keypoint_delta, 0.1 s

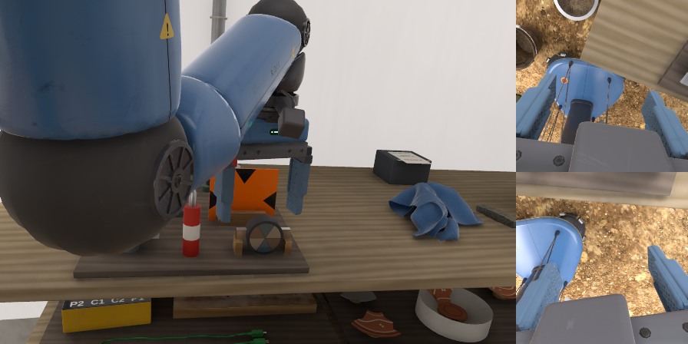R 20 206 504, 0 100 0, 91 0 42, 94. L -421 122 531, 0 100 0, 92 0 38, 94. Base. Camera 348, 2 30 95, 100 -8 0

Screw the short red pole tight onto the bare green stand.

R470500528541501509459501493 L499501502500500500500500500
